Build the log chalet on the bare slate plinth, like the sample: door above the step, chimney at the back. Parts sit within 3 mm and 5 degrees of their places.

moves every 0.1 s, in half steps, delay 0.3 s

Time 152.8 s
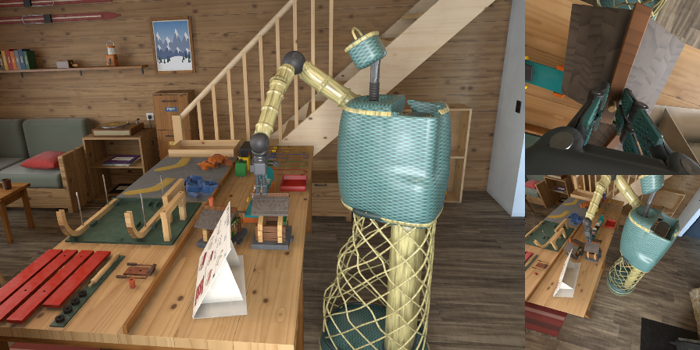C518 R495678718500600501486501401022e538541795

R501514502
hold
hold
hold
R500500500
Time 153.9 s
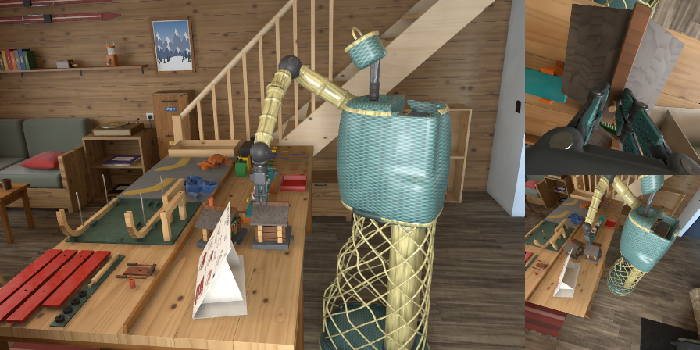C518 R495685716500600500486500401022e535544791

R500508500e499500490
R502510499e498500486
R502512499e496504493
R500512500e494506495
R498508501e495506497
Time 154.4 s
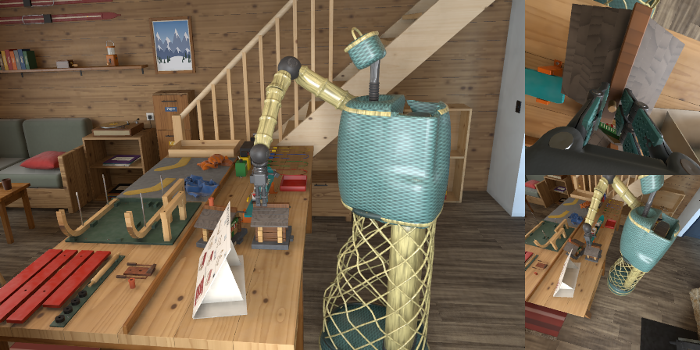C518 R495687716500600500487500401022e534545791

R500506500e497504499
Re498504501
hold
hold
hold
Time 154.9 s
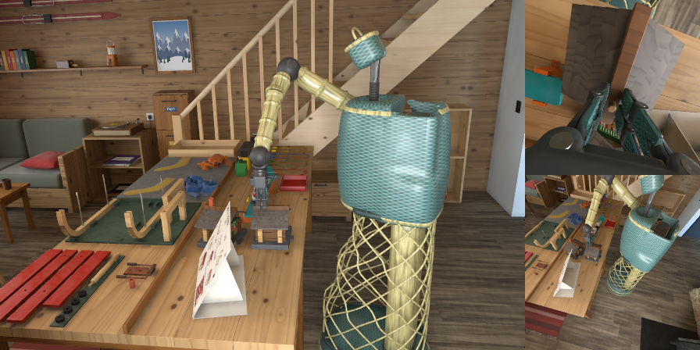C518 R495690716501600499487499401022e533546789

R502502499503500501530
hold
R500500500
hold
hold
hold
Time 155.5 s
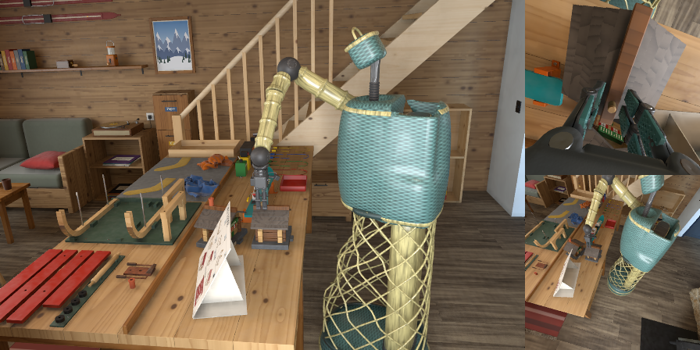C518 R496690716500600500487500401048e533546788

hold
R499484498
R500468500
R501446502
R501428502
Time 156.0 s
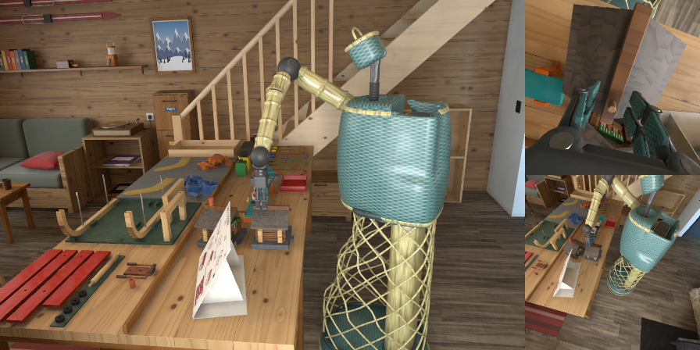C518 R495689716500600500487500401052e534545789

R499412498
R500406500
R500406500
R500414500
R500428500
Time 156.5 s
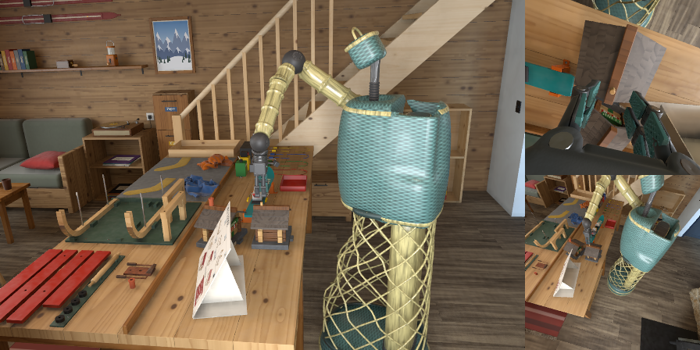C518 R496668716500600500487500401052e542536796

R500444500
R499460498
R499476498
R500490500
hold
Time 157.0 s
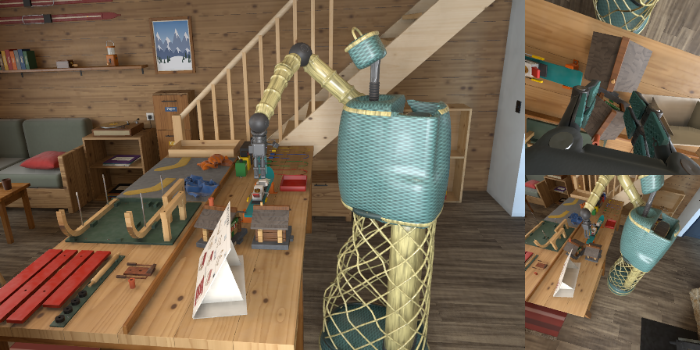C518 R496650716500600500487500401052e549530801

hold
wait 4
R501500502 B500500498
B500500493
R500500500 B500500485
B500500476
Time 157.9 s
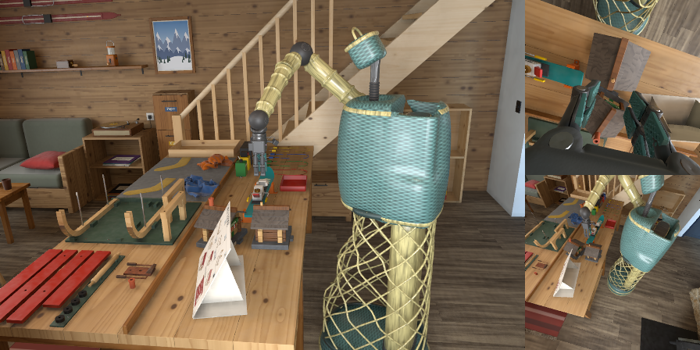C518 R496649716500600500487500401052e550530802

R501500502 B500500468
B500500461
B500500454
B500500447
R503498501 B500500441
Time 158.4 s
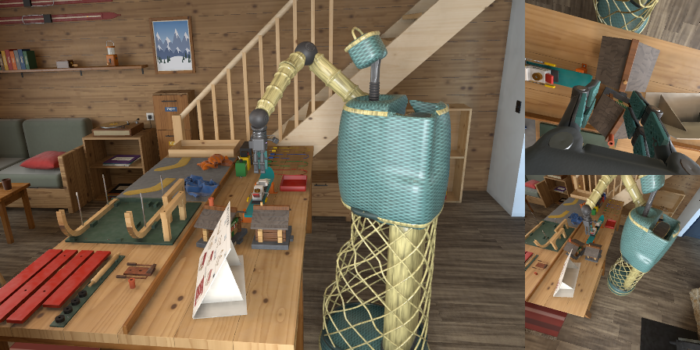C518 R496649730500600500477500403052e559530810

B500500436
B500500431
R500500500 B500500428
B500500424
B500500422
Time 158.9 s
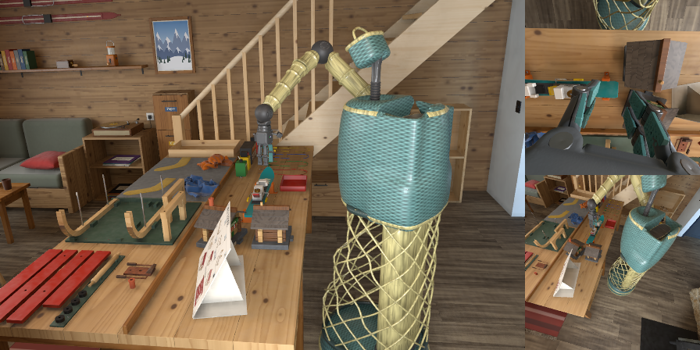C518 R503649758500600500458500409052e578529822

B500500418
B500500418
B500500418
B500500419
B500500422
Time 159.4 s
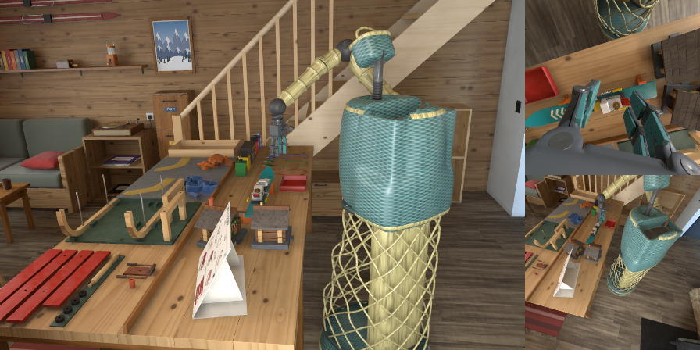C518 R524649797500600500430500428052e619530834

B500500424
B500500426
B500500430
B500500436
B500500441
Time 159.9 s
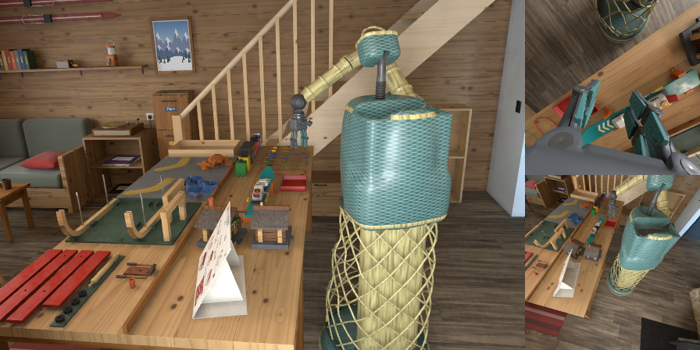C518 R554649825500600500412500452052e656530832

B500500446
B500500452
B500500460
R497500499 B500500468
B500500475
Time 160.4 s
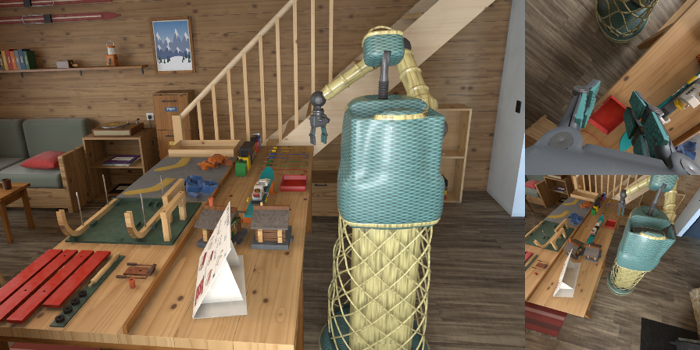C518 R581649840500600500404500473052e681530824

B500500483
R497500499 B500500491
B498500497
B493500500
B485500501
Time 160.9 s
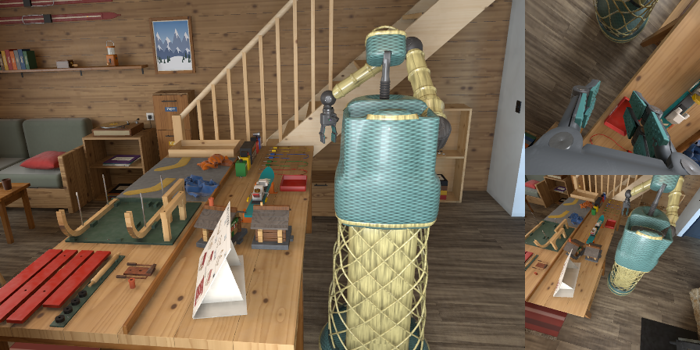C518 R591649843500600500402500481052e690530819

B476500501
B468500500
B461500500
R499498498 B455500501
B449500501
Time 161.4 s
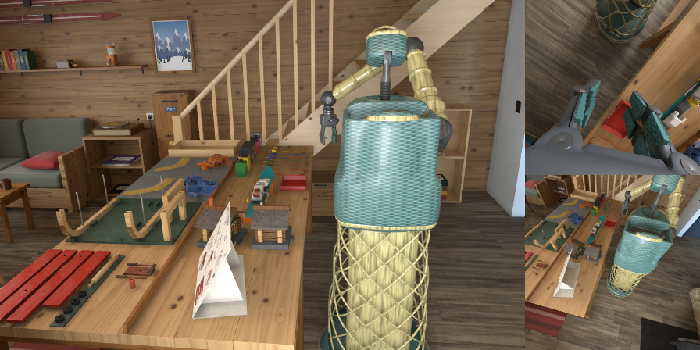C518 R590649835500600500402500481052e689530813

B443500500
B439500500
B435500500
B433500501
B431500501
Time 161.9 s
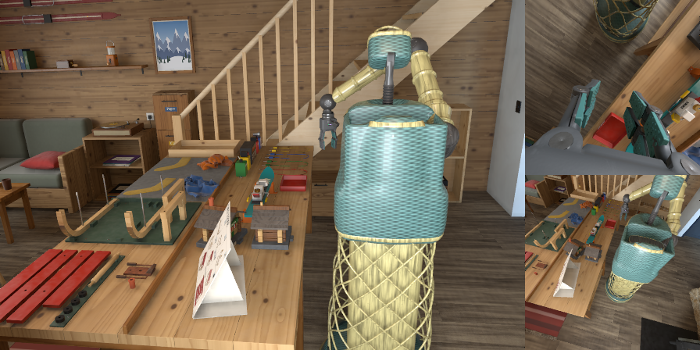C518 R585649804500600500402500481052e683530780

B431500500
B431500500
B431500501
B434500501
B437500500
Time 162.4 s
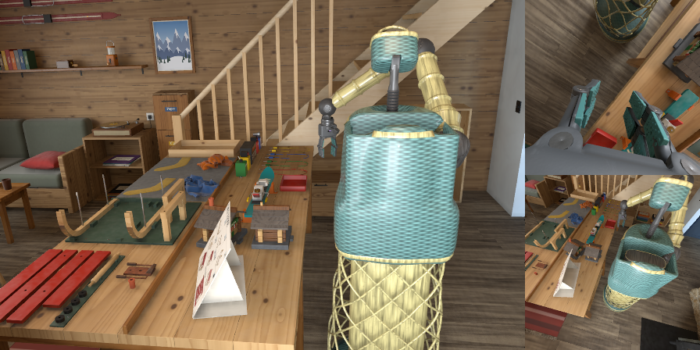C518 R579649767500600500402500481052e677530743

B442500500
B447500500
B452500500
B459500501
B466500501
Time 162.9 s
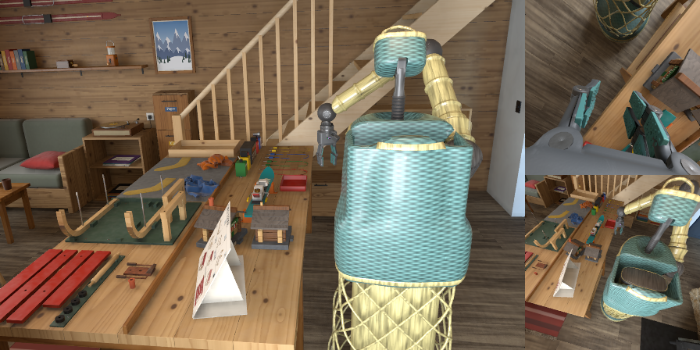C518 R573649733500600500402500481052e672530710

B474500500
B482500500
B490500500
B497500501
B500500505
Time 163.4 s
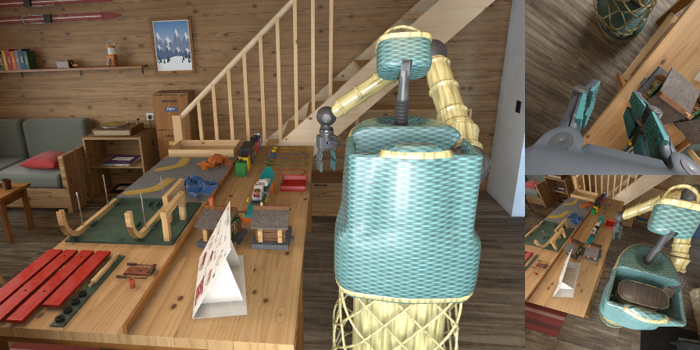C518 R570649716500600500402500480052e669530693

B501500512
B500500519
B500500525
R497500499 B500500531
B501500537
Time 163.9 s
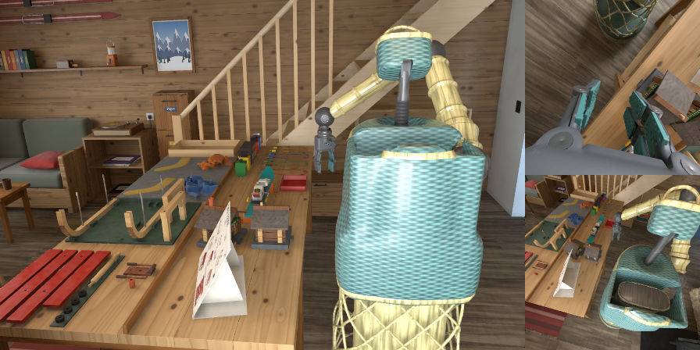C518 R566649714500600500403500477052e665530694

B501500543
B500500549
B500500554
R497500497 B500500558
B500500563
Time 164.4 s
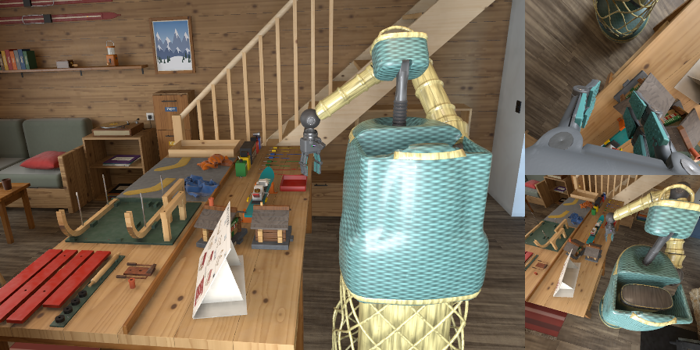C518 R550649708500600500406500465052e653530699

B500500567
B500500571
B500500574
B500500578
B500500580
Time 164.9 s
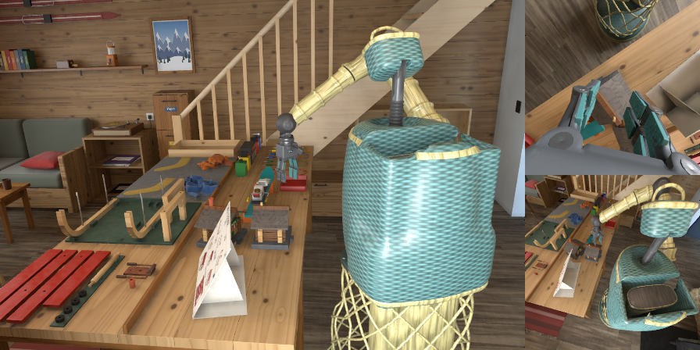C518 R522649689500600500418500443052e625530706

B500500581
R499498498 B500500583
B500500583
B500500583
B500500583
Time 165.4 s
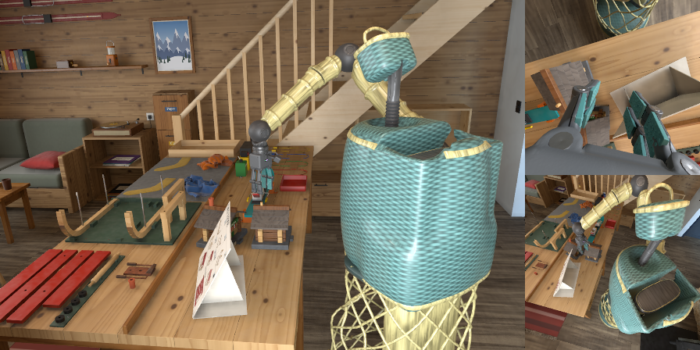C518 R495649657500600500438500421052e589530705

B500500583
B500500581
B500500579
B500500576
B500500573
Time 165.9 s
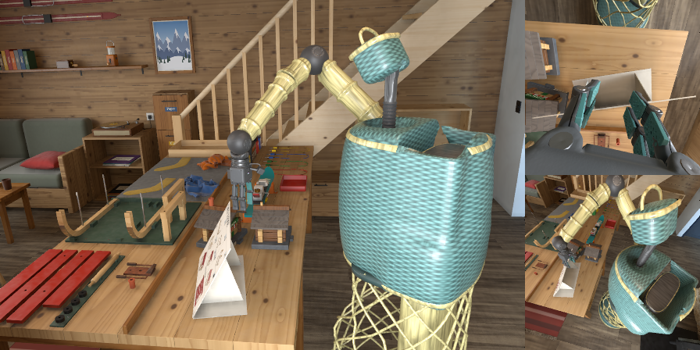C518 R479649617500600500467500406052e553530692

B500500571
B500500566
B500500562
R501500502 B500500558
R501500502 B500500553
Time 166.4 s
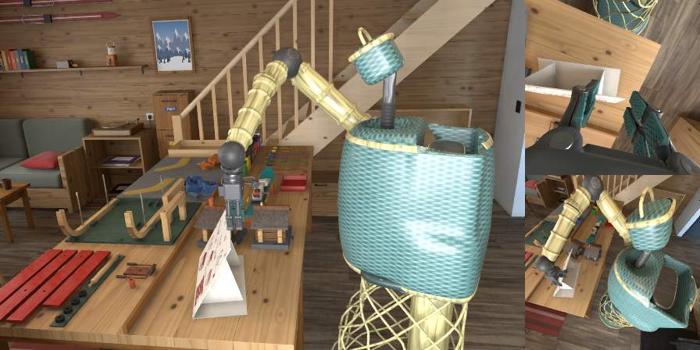C518 R476649575500600501497501400052e521530666

B500500547
B500500542
B500500536
B500500530
R501500502 B500500523
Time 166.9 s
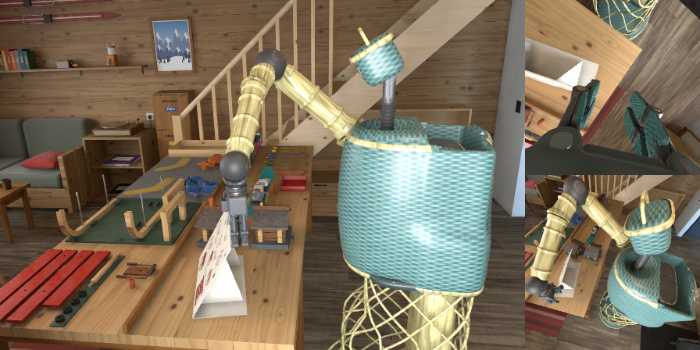C518 R480649549500600501516501401052e507530647

B500500517
B500500511
hold
hold
R499500503
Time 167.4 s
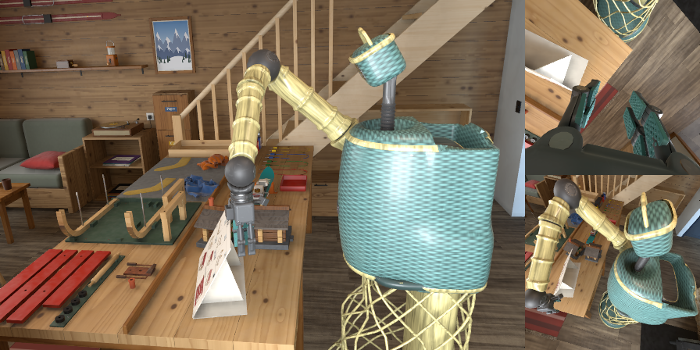C518 R484649539500600500524500403052e503530639

Re503498501
R500500500
hold
hold
hold
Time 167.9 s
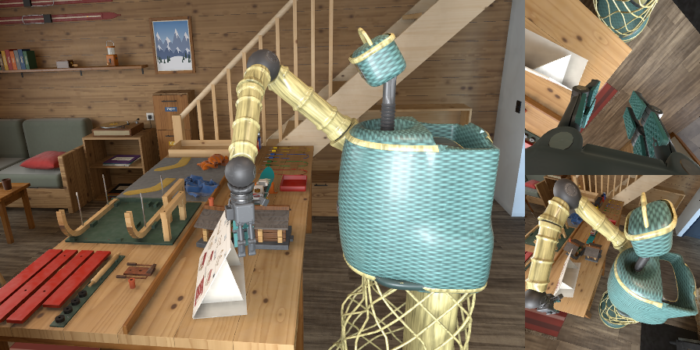C518 R484649538500600500525500403052e503529638

R487502511
R469502522500498500500
R448504535500494500500
R433508546500490500500
R419512555500486500500
R415514558500482500500
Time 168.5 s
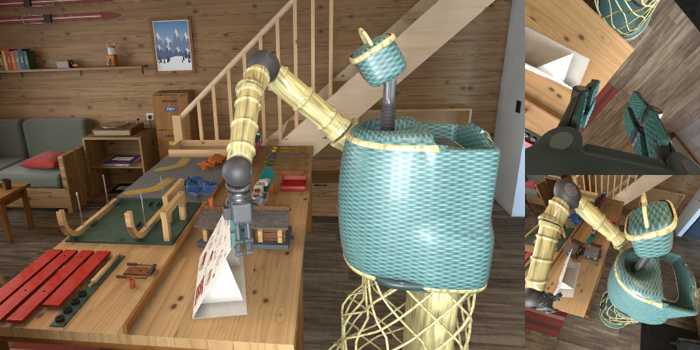C518 R479649542500600500526500403052e501532643

R414512558500482500500
R414514560502482499500
R416516560501480502500
R414518558501478502500
R415518558501478502500
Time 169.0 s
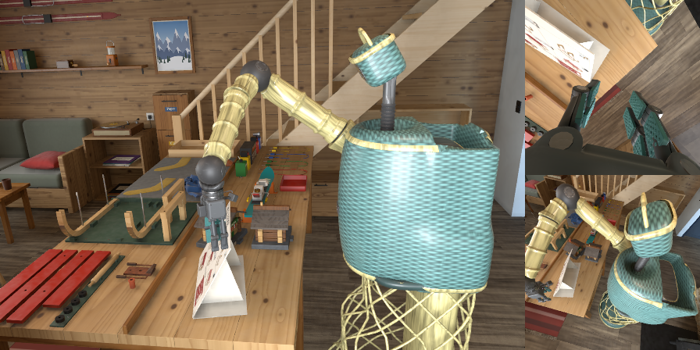C518 R457653557501600500540500408052e493543658

R415520558501478502500
R414520558501478502500
R415522558502478499500e484540524
R415524558502478499500
R417526555501476502500
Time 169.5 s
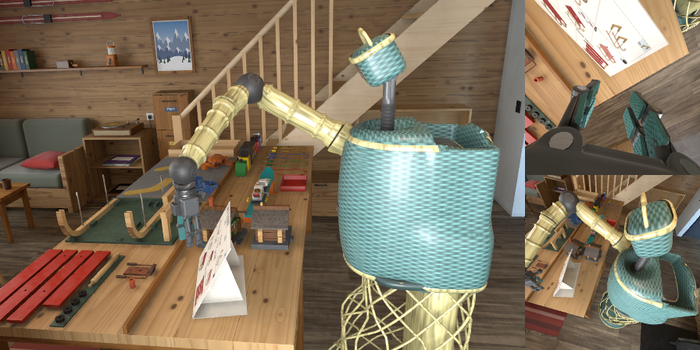C518 R433658574500600500558500419052e487556670

R417530555501476502500
R419530557501478502500
R419532557501478502500
R419536555501476502500
R420540552500478500500
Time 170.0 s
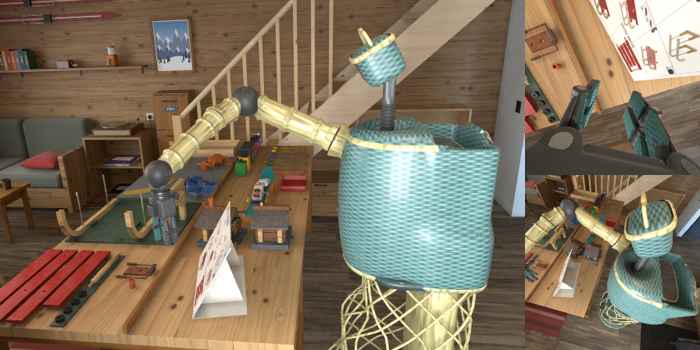C518 R409665590500600500575500434052e482569675

R420544552500478500500
R423548549501478502500
R427552548501480502500
R430558545501482502500
R434568544501482502500
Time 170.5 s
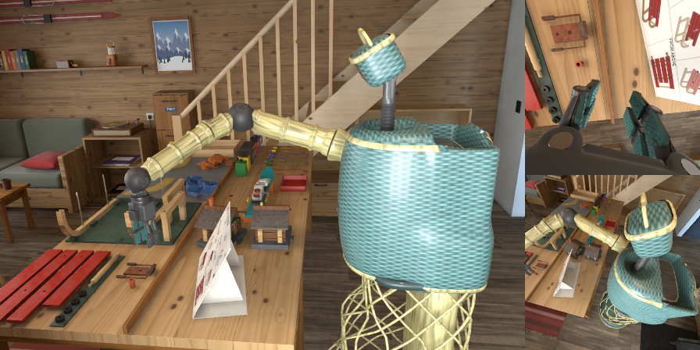C518 R387677606501600500588499452052e477586675

R440576537501482502500
R451582530501484502500
R466582519501488502500
R480576508501492504500
R490558503501496504500
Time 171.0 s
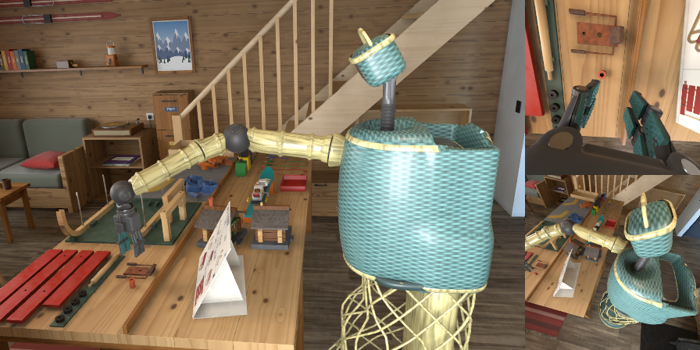C518 R369695619501600500595499468052e472607668

R497542499
R499524496
R501512496
R499504498
hold
